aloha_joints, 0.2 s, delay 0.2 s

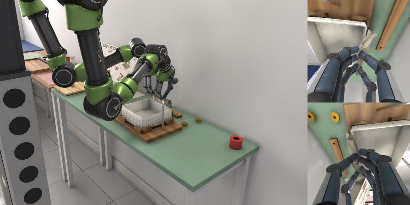R joints -15 3 114 -5 -75 -159, 522 -91 144, 1 16 -99, -100 5 0, 0, tips 0 -9 146, 12 9 147, -12 5 148. L joints -29 10 105 -11 -75 -151, 525 -27 143, 0 -15 -99, 100 -5 0, 0, tips 0 7 145, 12 -7 146, -12 -5 147. Torso joints 657. Base. Camera -315 -993 631, 60 70 -39, 76 -65 1
[-0.512, 0.171, 1.830, -0.192, -1.310, -2.637, 0.00, 0.000, 0.007, 0.145, 0.012, -0.007, 0.146, -0.012, -0.005, 0.147, -0.264, 0.048, 1.983, -0.090, -1.317, -2.779, 0.00, 0.000, -0.009, 0.146, 0.012, 0.009, 0.147, -0.012, 0.005, 0.148, 0.657, 0.000, 0.000, 0.000]

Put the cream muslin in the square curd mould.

[-0.613, -0.026, 1.984, -0.241, -1.334, -2.535, 0.00, 0.000, -0.006, 0.138, 0.012, 0.002, 0.142, -0.012, 0.007, 0.142, -0.342, -0.167, 2.124, -0.126, -1.303, -2.696, 0.00, 0.000, -0.001, 0.143, 0.012, 0.005, 0.145, -0.012, -0.003, 0.145, 0.657, 0.000, 0.000, 0.000]
